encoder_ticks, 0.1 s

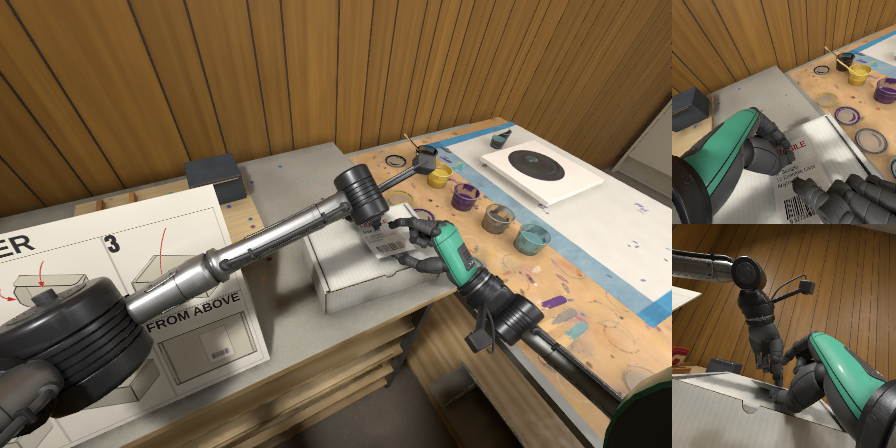R joints -24 39 2 114 -2 29 54, 442 -214 119, 70 62 -36, 46 0 89, 25, tips 15 17 123, 16 71 125, 7 43 70, -10 40 62, -21 40 56. L joints 64 -2 -74 80 21 -74 91, 515 -198 94, 4 -38 -92, -99 -12 1, 0, tips 16 -37 124, 16 -56 125, 6 -44 74, -10 -40 66, -22 -40 59. Torso joints 262. Base. Head -13 40. Camera 127 -19 516, 67 -18 -72, -23 -97 2
1775,2488,2074,3347,2027,2379,2664,25,15,17,123,16,71,125,7,43,70,-10,40,62,-21,40,56,2778,2029,1208,2962,2285,1201,3084,0,16,-37,124,16,-56,125,6,-44,74,-10,-40,66,-22,-40,59,262,0,0,2048,1897,2504

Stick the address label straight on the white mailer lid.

1776,2490,2075,3350,2028,2375,2666,31,15,11,124,15,72,125,7,44,73,-10,40,64,-21,40,58,2775,2027,1204,2954,2282,1205,3086,0,17,-52,119,18,-45,120,6,-44,71,-10,-40,63,-21,-40,56,261,0,0,2048,1898,2504
